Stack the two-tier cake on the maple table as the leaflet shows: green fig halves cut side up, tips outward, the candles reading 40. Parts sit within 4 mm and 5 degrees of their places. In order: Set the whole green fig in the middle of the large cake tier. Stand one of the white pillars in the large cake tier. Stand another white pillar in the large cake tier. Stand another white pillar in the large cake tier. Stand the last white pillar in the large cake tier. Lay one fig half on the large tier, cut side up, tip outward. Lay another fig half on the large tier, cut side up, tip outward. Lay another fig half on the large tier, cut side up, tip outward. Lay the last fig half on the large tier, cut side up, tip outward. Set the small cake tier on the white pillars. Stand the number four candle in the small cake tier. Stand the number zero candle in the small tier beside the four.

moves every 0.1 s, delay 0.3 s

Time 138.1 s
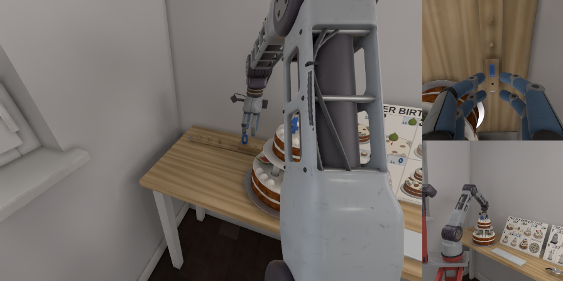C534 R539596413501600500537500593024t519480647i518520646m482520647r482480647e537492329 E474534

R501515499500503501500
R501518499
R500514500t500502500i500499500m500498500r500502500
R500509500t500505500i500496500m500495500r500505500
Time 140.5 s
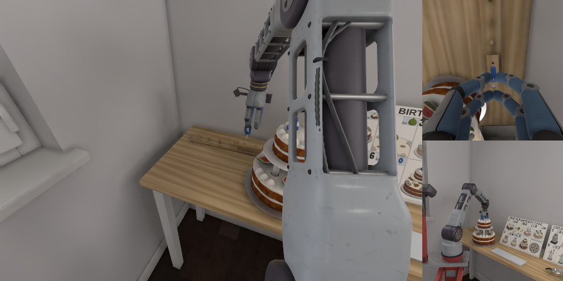C534 R543585410500600501539500592005t519491647i518513646m482506646r482494645e538487323 E474534

R531452463499499499500
R529453461
R526455458
R524457455
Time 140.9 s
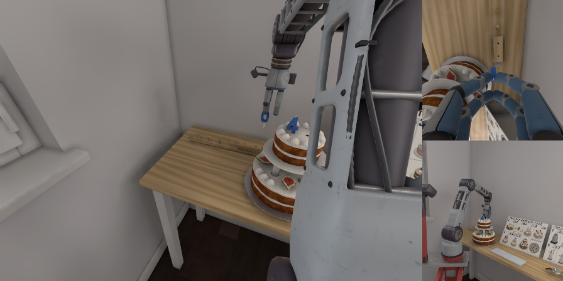C534 R556564396500600501539499592005t519491647i518513646m482506646r482494645e541479306 E474534

R521463450499499500500
R518471445
R512485443
R506499445
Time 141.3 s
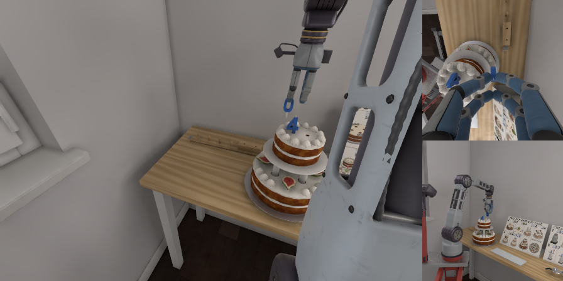C534 R566547377500600500538500593005t519491647i518513646m482506646r482494645e541473288 E474534

R502509458
R500511472
R500508487
hold
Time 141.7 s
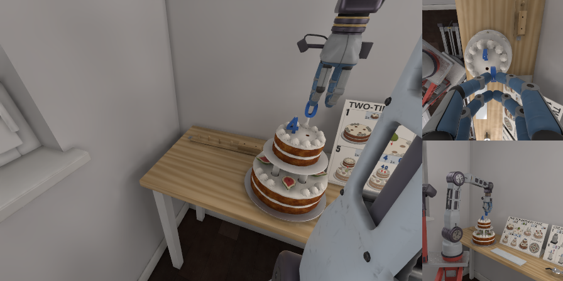C534 R570544356500600500537500593005t519491647i518513646m482506646r482494645e536470269 E474534

hold
hold
hold
R502504504502500502500
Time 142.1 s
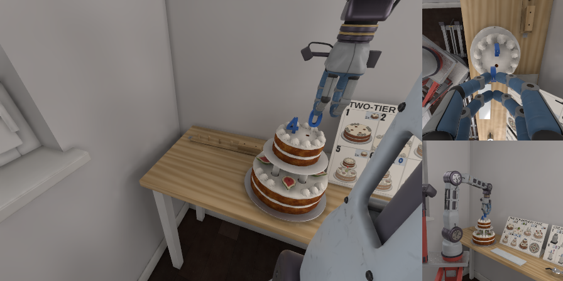C534 R570546352500600500537500593005t519491647i518513646m482506646r482494645e535470266 E474534

R503508507504500504500
R503512505504500503500
R501514502
R501516500
R500515500
